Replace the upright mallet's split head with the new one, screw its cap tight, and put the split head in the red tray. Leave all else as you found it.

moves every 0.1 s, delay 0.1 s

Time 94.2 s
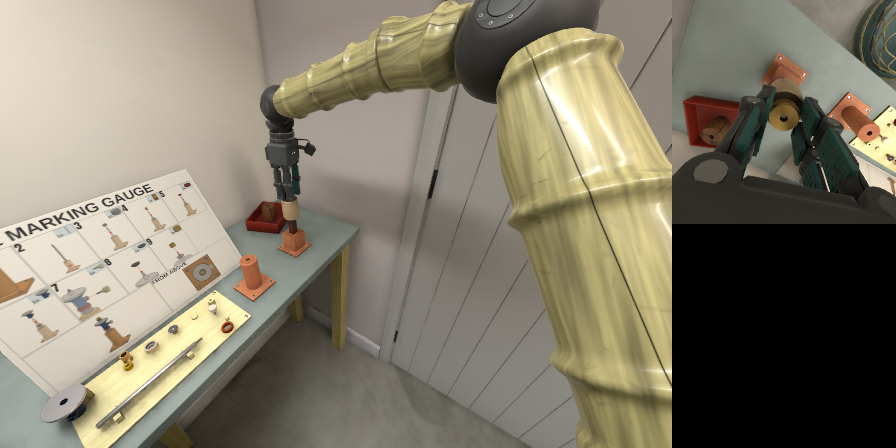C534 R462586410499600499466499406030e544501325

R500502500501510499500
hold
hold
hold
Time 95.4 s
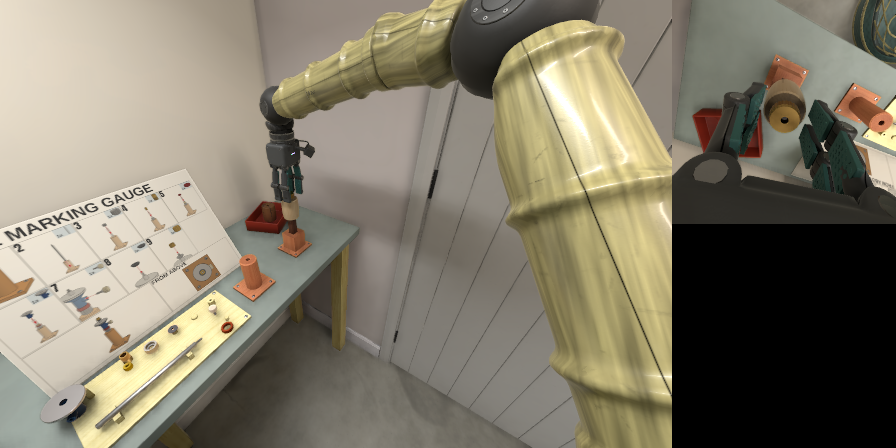C535 R462587410500600500460500408050e542500324

R499500500500460500500
R500500500500453500500
R500500500500450500500
R500500500500449500500
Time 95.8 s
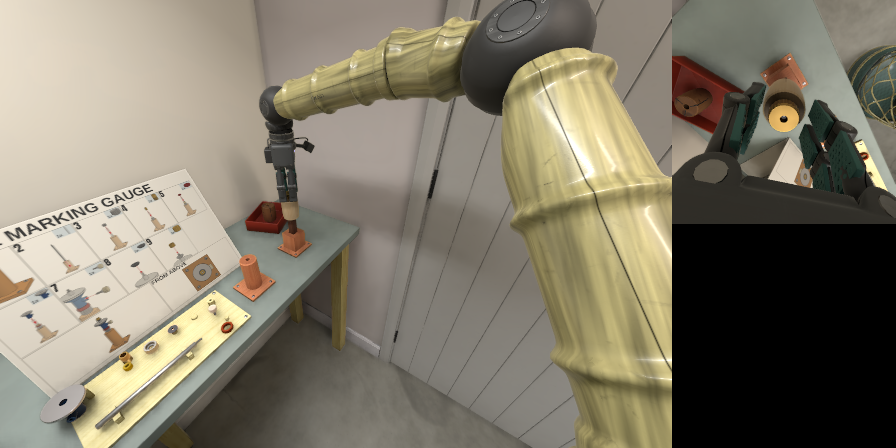C535 R462587410500600500521500402050e548505329

R500500500500449499500e512514511
R500500500500449499500
R499500499500449500500
R500500500500449500500
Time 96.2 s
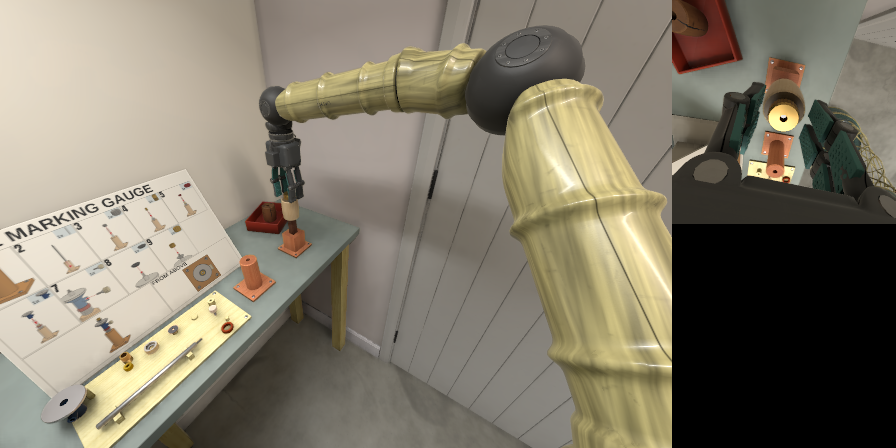C534 R462587410500600500584500446050e554512334

R501500500500449500500
R500500499500449500500
R499500500500449500500
R500501500500449499500
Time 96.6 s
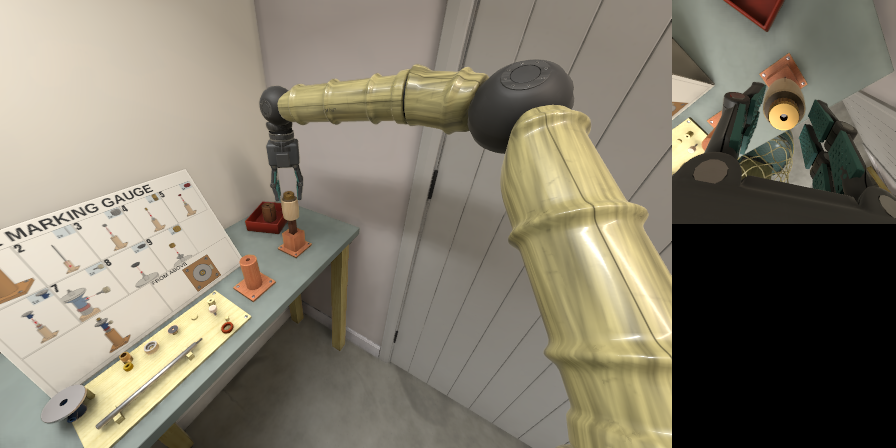C534 R462587409500600500598500521050e560520339

R500501500500449499500
R500500499500449500500
R500500500500449500500
R500500500500449499500
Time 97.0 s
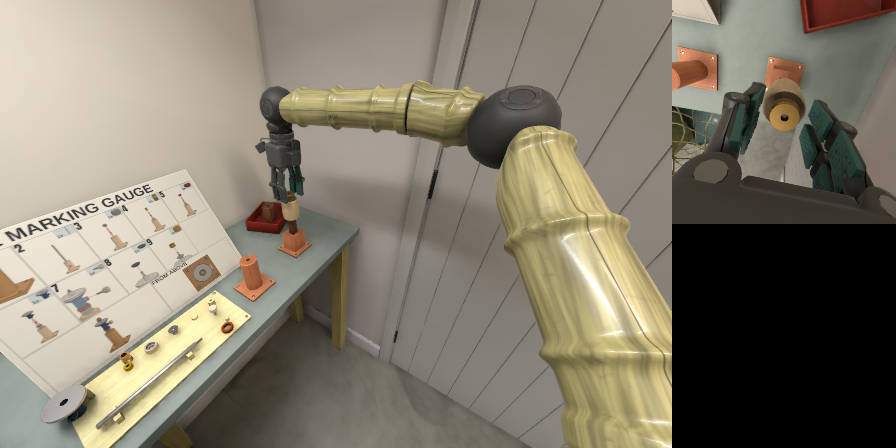C534 R462587409500600500554500584050e563527343

R499500500500449499500
R499500500500449500500
R500500500500449500500
R501500499500448500500
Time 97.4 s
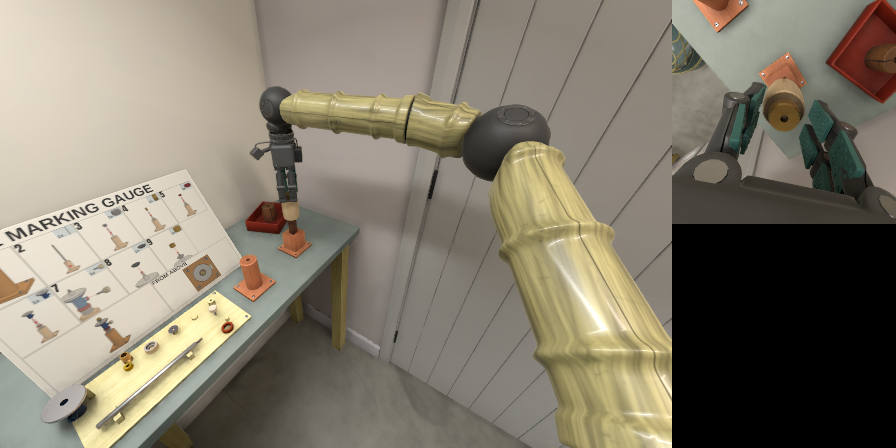C534 R462587410500600500470500595050e564535346

R500500499500448499500
R499500500500449499500
R499500500500449500500
R500501499500449500500
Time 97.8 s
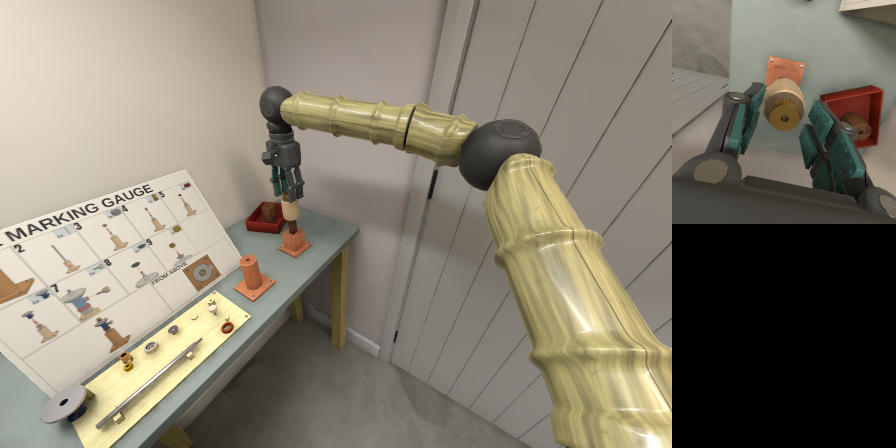C534 R462587409500600500411500545050e565540348

R500500499501449499500
R499500500501449499500
R499500500500449499500
R500500500500451499500
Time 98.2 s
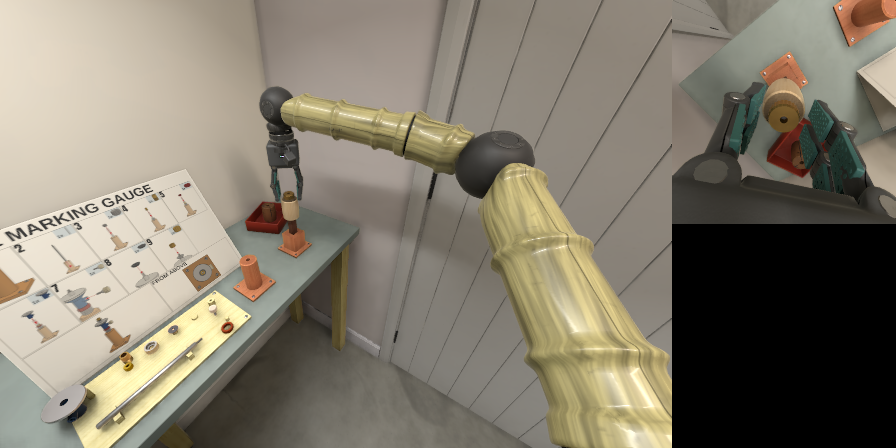C534 R462587409500600500405500469050e566545350

R500500500500456500500
R500500499500467500500
R500499500500479500500
R500500500500490499500
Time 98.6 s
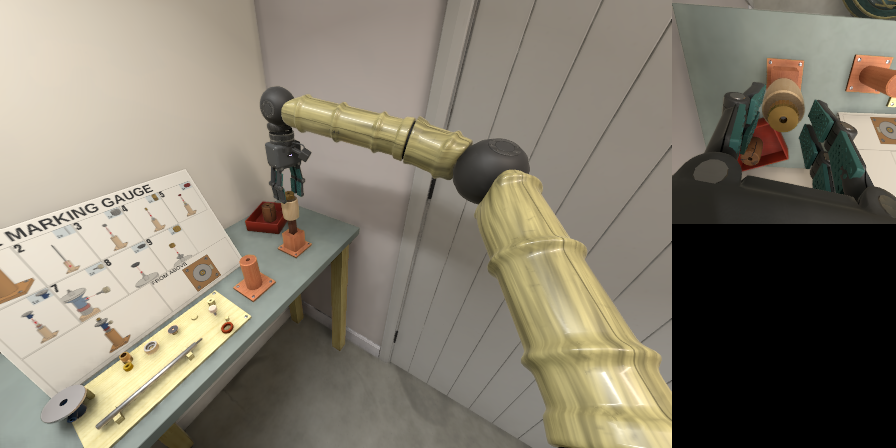C534 R462587409500600500430500428050e566547350

hold
R500500500500500500500
hold
R500499499500500500460
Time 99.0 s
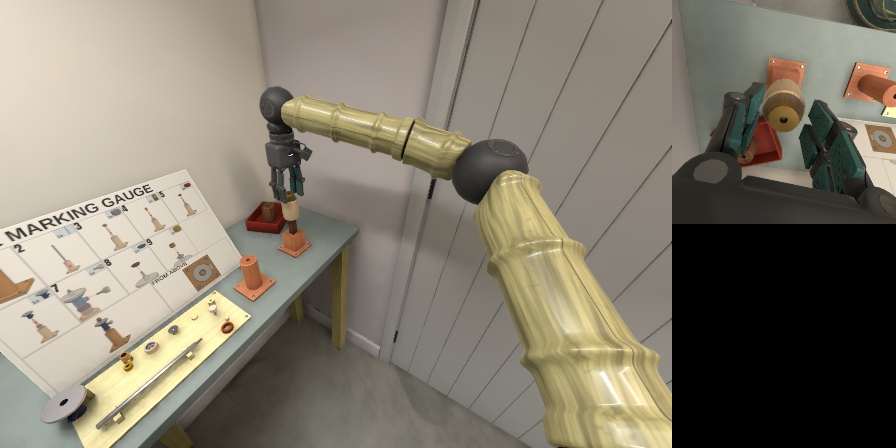C534 R462587409500600500434500424050e566547351

R499499500500500500460
R499499500500500500460
R500499500500500500464
R500499500500501500500
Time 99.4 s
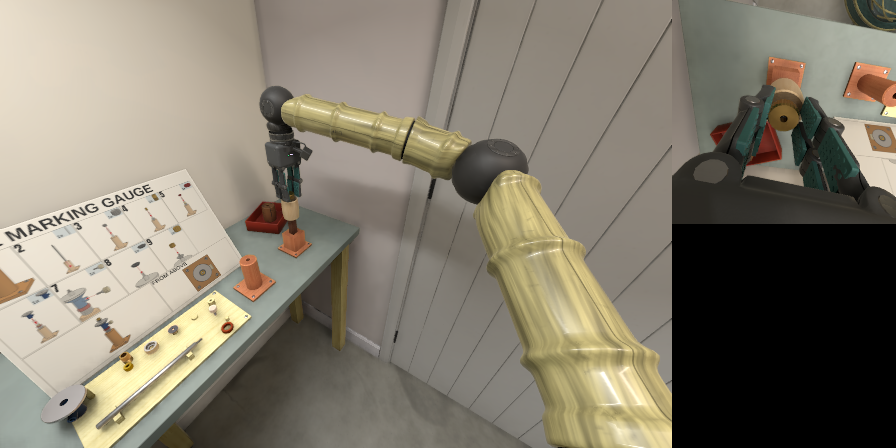C534 R462587409500600500435500424031e566547350

R500499500500507500500
R500499500500515500500
R500499500500528500500
R500499500500540500500
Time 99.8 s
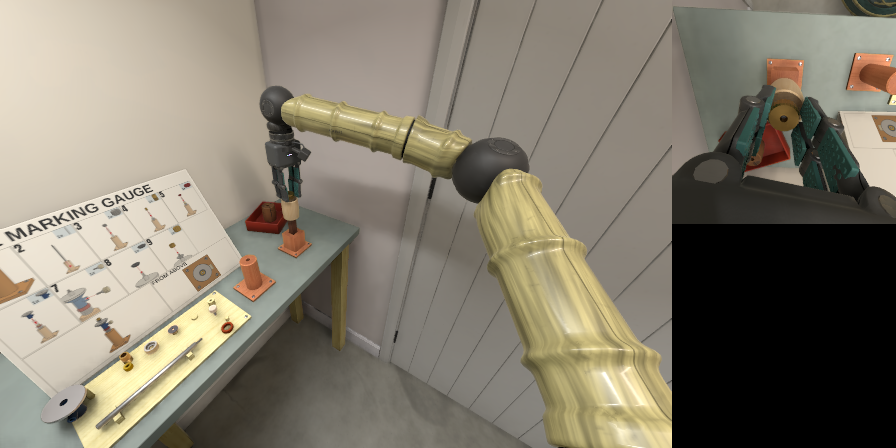C534 R462587410500600500423500437031e565547350

R500499499500547500500
R500499499500550500500
R500499500500551501500
R500499500500552501500
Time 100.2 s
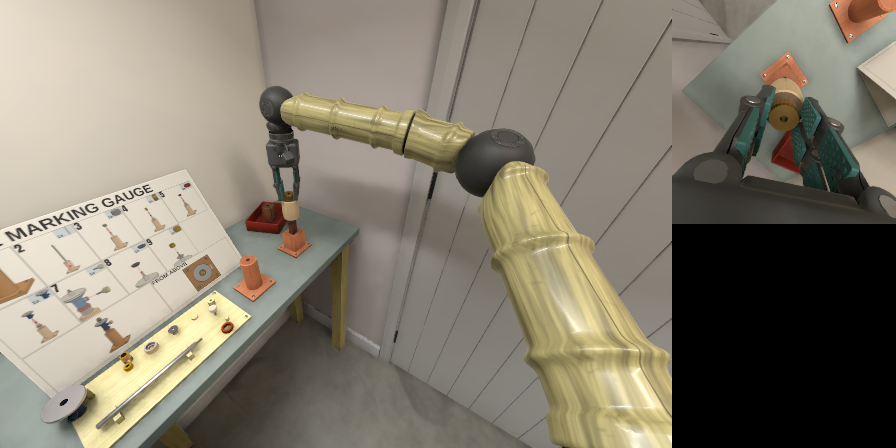C534 R462587409500600500400500504031e565543349

R500499500500552501500
R499499500501551500500
R499499500501551500500
R500499500501551501500
